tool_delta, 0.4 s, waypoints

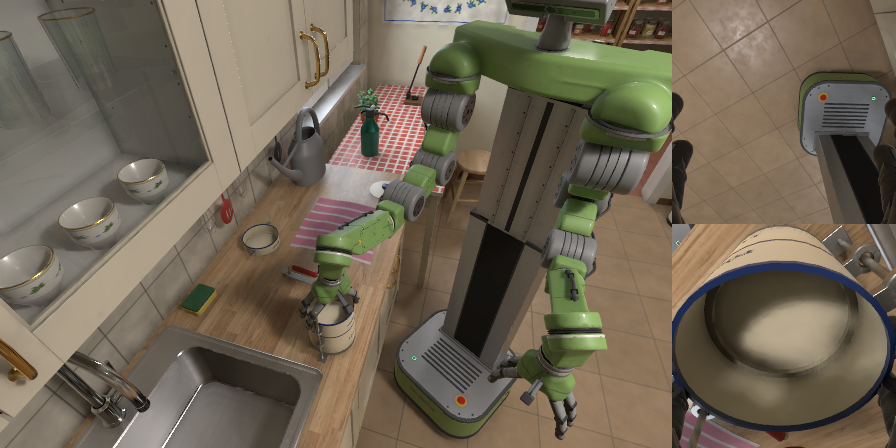R -59 807 586, -10 98 15, -85 -1 -53, 126, tips 19 -73 146, 18 70 147, -18 68 147, -18 -73 146. L 364 804 338, 0 100 0, -64 0 77, 126, tips 18 74 147, 18 -74 147, -18 -74 147, -18 74 147. Base. Camera 940, -3 66 75, 100 5 0

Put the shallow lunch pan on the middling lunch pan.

R476487461498496491500t500488494i500516493m500516493r500488494 L500500500500500500500 B500500500
